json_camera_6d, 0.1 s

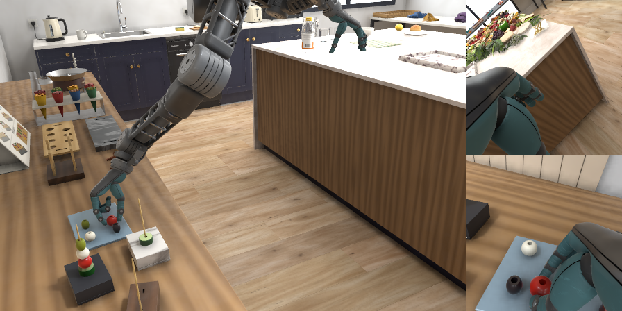R -340 177 1112, 21 98 3, -91 21 -37, 12, tips 15 27 124, 15 65 125, 6 44 72, -10 40 64. L 407 -379 1421, 4 91 41, -99 11 -14, 96, tips 15 12 123, 21 -106 124, 4 -106 125, -13 -107 122. Base. Camera 632, -4 -91 -41
{"right": {"position": [-0.340, 0.177, 1.112], "rotation": [0.366, -0.050, -0.929, -0.906, 0.206, -0.369], "gripper": 0.012, "thumb": [0.015, 0.027, 0.124], "index": [0.015, 0.065, 0.125], "middle": [0.006, 0.044, 0.072], "ring": [-0.010, 0.040, 0.064]}, "left": {"position": [0.407, -0.379, 1.421], "rotation": [0.168, 0.398, -0.902, -0.985, 0.105, -0.136], "gripper": 0.096, "thumb": [0.015, 0.012, 0.123], "index": [0.021, -0.106, 0.124], "middle": [0.004, -0.106, 0.125], "ring": [-0.013, -0.107, 0.122]}, "base": [0.000, 0.000, 0.000]}

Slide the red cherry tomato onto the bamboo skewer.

{"right": {"position": [-0.341, 0.154, 1.100], "rotation": [0.388, -0.055, -0.920, -0.895, 0.215, -0.390], "gripper": 0.000, "thumb": [0.016, 0.038, 0.121], "index": [0.016, 0.054, 0.122], "middle": [0.006, 0.044, 0.069], "ring": [-0.010, 0.040, 0.061]}, "left": {"position": [0.407, -0.379, 1.421], "rotation": [0.167, 0.398, -0.902, -0.985, 0.105, -0.136], "gripper": 0.096, "thumb": [0.015, 0.012, 0.123], "index": [0.021, -0.106, 0.124], "middle": [0.004, -0.106, 0.125], "ring": [-0.013, -0.107, 0.122]}, "base": [0.000, 0.000, 0.000]}
